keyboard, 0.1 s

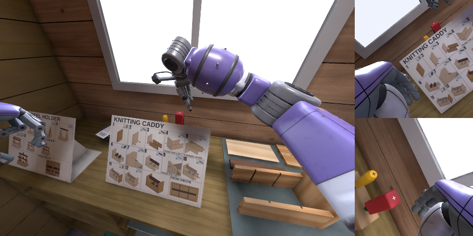R 44 221 466, 36 93 -3, -10 7 99, 64, tips 15 7 125, 21 86 125, 4 86 125, -12 87 122. L -336 192 183, 0 100 0, -31 0 -95, 32, tips 15 -23 124, 23 -70 125, 6 -70 125, -10 -40 66. Base. Head -16 32. Camera 527, 0 53 85, 100 0 0

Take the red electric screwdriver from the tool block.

R> a8 f2 w12 i1 e3 l2 x1 L> x1
